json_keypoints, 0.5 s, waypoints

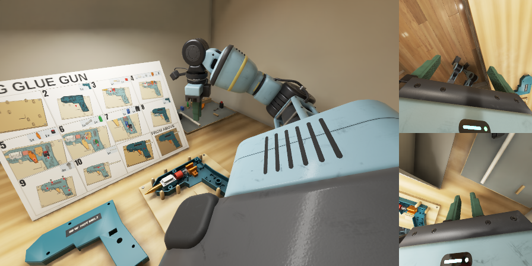R 387 -588 88, -1 1 -100, 10 -99 -1, 22. L 455 252 167, 0 0 -100, 41 -91 0, 110. Base. Head -70 34. Camera 197 -84 367, 28 -78 -55, -94 -34 0
{"right": {"points": [387.9, -588.5, 207.6, 384.4, -566.6, 87.8, 388.7, -608.5, 87.4]}, "left": {"points": [455.1, 252.3, 287.0, 481.8, 192.9, 167.1, 428.5, 311.4, 166.8]}, "base": [0.0, 0.0, 0.000], "head": [-1.226, 0.585]}

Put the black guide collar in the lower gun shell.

{"right": {"points": [466.3, -667.8, 202.9, 486.3, -651.5, 83.8, 475.6, -692.2, 83.8]}, "left": {"points": [455.4, 252.4, 286.5, 482.1, 192.9, 166.6, 428.8, 311.5, 166.4]}}
